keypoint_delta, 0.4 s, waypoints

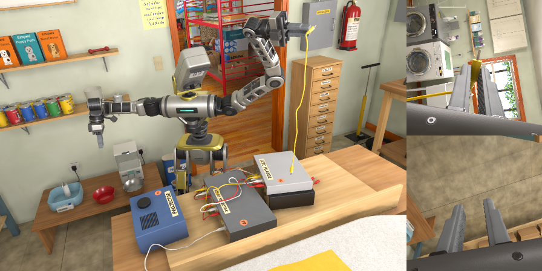R -584 630 1195, -8 99 -15, 27 -12 -96, 24. L 330 148 963, 76 4 -65, -23 -92 -32, 10. Base. Camera 897, -5 47 88, 99 10 0

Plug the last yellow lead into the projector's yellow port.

R499500501501500500501500500 L500500500502509503498490497 B500500500
